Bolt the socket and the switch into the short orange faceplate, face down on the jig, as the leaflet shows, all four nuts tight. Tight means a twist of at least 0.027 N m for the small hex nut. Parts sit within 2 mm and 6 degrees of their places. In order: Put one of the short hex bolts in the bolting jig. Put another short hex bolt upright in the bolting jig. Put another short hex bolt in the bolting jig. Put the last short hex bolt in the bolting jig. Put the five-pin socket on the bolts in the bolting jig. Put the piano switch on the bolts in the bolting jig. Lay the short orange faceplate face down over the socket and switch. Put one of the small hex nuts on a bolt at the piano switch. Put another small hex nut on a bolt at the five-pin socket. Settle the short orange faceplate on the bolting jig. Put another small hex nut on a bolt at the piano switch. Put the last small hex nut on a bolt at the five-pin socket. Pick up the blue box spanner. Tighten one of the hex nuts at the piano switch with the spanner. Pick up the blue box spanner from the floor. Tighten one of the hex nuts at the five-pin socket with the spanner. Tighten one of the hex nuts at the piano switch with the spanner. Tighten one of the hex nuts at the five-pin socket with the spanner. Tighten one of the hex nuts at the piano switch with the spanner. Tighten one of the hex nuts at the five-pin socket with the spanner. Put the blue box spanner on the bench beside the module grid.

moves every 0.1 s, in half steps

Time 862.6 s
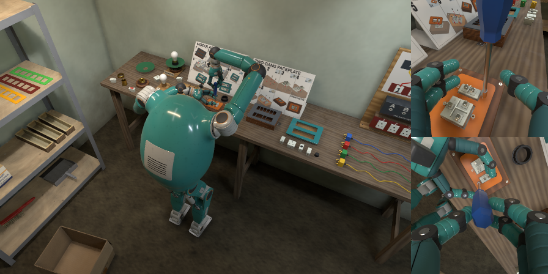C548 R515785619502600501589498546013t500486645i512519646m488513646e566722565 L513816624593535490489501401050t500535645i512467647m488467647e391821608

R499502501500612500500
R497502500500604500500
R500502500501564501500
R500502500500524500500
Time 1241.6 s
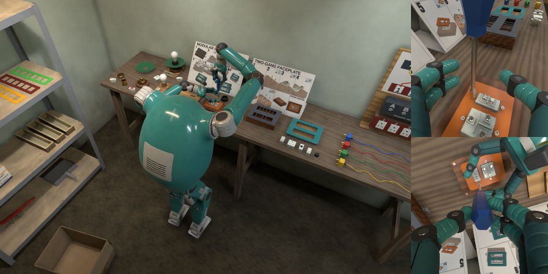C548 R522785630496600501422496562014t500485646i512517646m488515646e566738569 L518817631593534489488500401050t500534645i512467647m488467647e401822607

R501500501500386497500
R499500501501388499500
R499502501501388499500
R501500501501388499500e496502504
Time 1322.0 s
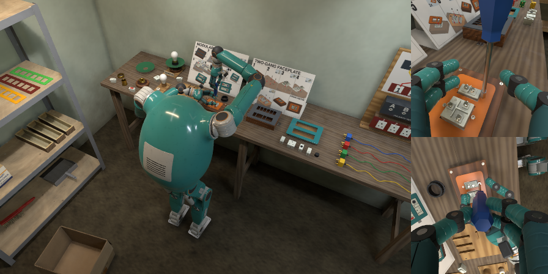C548 R516785620498600498437498422015t500484645i512516646m488516647e568739568 L513817624593534489488500401050t500534645i512467647m488467646e395824602

R501500501
R500502500500506500500
R500502500500540500500
R501502499499578501500
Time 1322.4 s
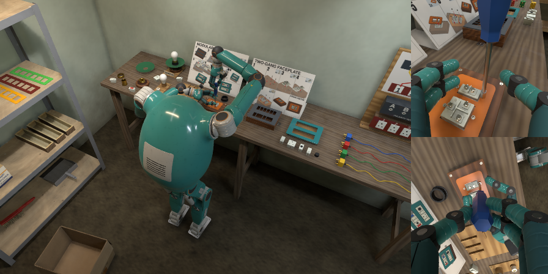C548 R516785621498600499422498437015t500484645i512516646m488516647e568739568 L513817624593534489488500401050t500534645i512467647m488467646e395824602

R501502499499596501500e506490494
R501502499499600501500
R500502497499600501500
R500498497499592501500e503486494
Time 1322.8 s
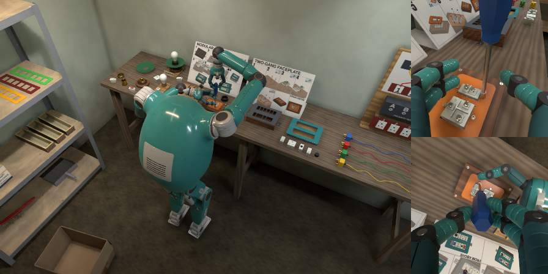C548 R516786620497600499400497506015t500484645i512516646m488516647e569738566 L513817624593534489488500401050t500534645i512467647m488467646e395824602

R500498500499558501500
hold
hold
R500500500500500500500
hold
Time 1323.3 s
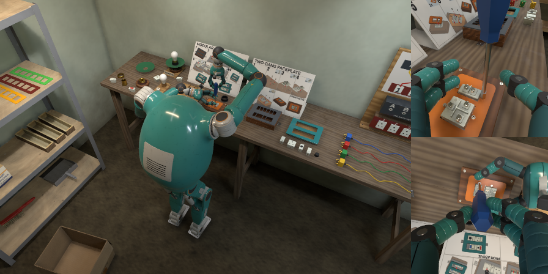C548 R516785620496600499403497523015t500484645i512516646m488516647e569736566 L513817624593534489488500401050t500534645i512467647m488467646e395824602

R500500500500502500500
R500502500500512500500
R500504500500522500500
R500502500500516500500
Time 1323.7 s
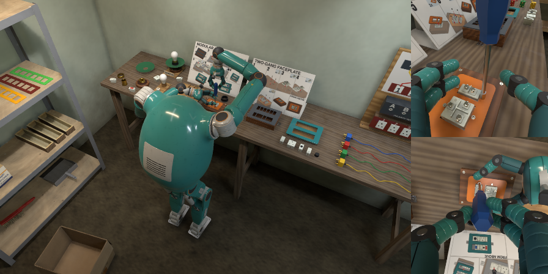C548 R516786620497600500406497533015t500484645i512516646m488516647e569736566 L513817624593534489488500401050t500534645i512467647m488467646e395824602

hold
hold
Lt500496500i500504500m500504500
Li500505500
Lt500495500i500505500m500505500
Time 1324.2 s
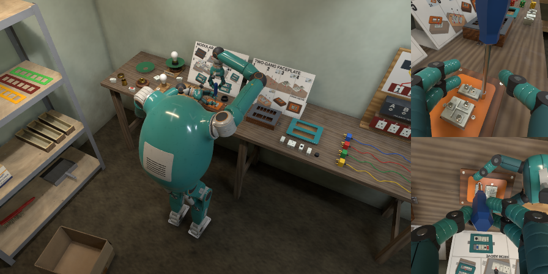C548 R516786620497600500406497534015t500484645i512516646m488516647e569736566 L513817624593534489488500401045t500532645i512469647m488469646e395824602

Lt500495500i500505500m500505500
Lt500495500i500505500m500504500
Lt500495500i500506500m500504500
Lt500496500i500506500m500504500
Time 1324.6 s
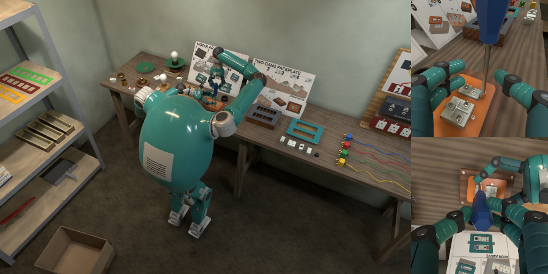C548 R516786620497600500406497534015t500484645i512516646m488516647e569736566 L513817624593534489488500401034t500526645i512475647m488474646e395824602

Lt500496500i500506500m500504500
Lt500496500i500506500m500504500
Lt500496500i500506500m500504500
Lt500496500i500506500m500504500
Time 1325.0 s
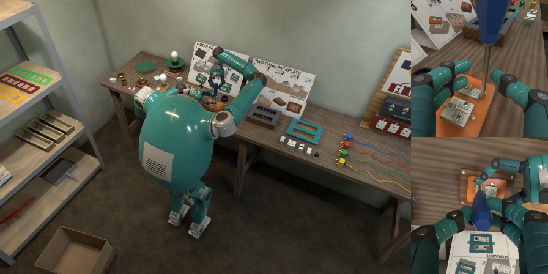C548 R516786620497600500406497534015t500484645i512516646m488516647e569736566 L513817624593534489488500401025t500522645i512481647m488478646e395824602

Lt500496500i500506499m500504500
Lt500496500i500506499m500504500
Lt500496500i500505500m500504500
Lt500501500i500504500m500504500
